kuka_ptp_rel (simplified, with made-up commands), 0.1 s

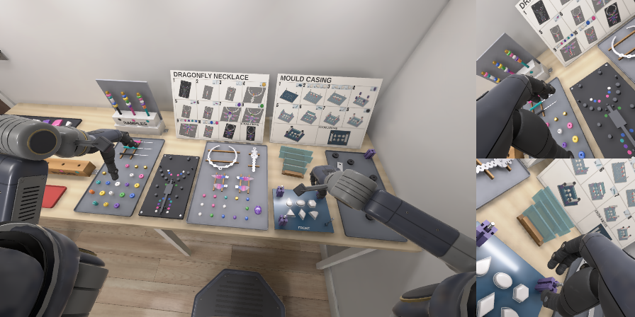R joints 71 63 -108 121 23 -74 51, 427 -234 103, 0 -19 -98, 100 7 -1, 31, tips 15 24 124, 24 70 125, 6 70 126, -10 40 66, -22 40 59. L joints 89 54 -62 119 58 -92 9, 403 368 230, 0 0 -100, -100 0 0, 96, tips 15 12 123, 21 -106 124, 4 -106 125, -13 -107 122, -28 -104 102. Torso joints 660. Base. Camera 107 7 663, 60 5 -80, 9 -100 0

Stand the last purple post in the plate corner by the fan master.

R: PTP_REL {A1 0.16, A2 1.50, A3 1.62, A4 -3.92, A5 3.02, A6 3.23, A7 -3.52}
R: GRIP(30.7)
R: SET_little({little_x 0.8, little_y -1.0, little_z -0.1})
